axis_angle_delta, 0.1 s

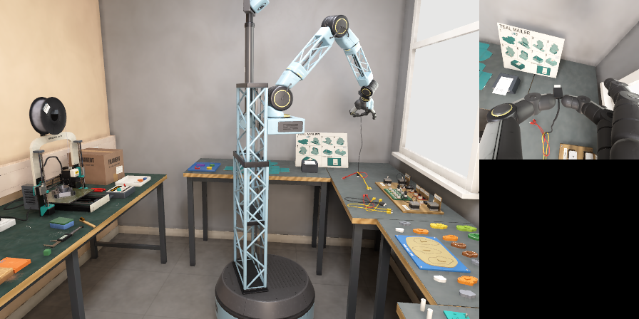R 752 310 448, 24 70 -67, 97 -22 13, 9, tips 0 -18 158, 30 92 178, 0 14 162, -30 91 178. Base. Camera -506 -1774 635, 19 96 -21, 98 -19 0

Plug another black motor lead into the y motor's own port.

position: 0.0 0.0 0.0; gripper: 0.0; thumb: 0.0 1.0 -0.7; index: 0.0 0.0 0.0; middle: 0.0 -1.4 -0.8; ring: 0.0 0.2 -0.1
base: 0.0 0.0 0.0
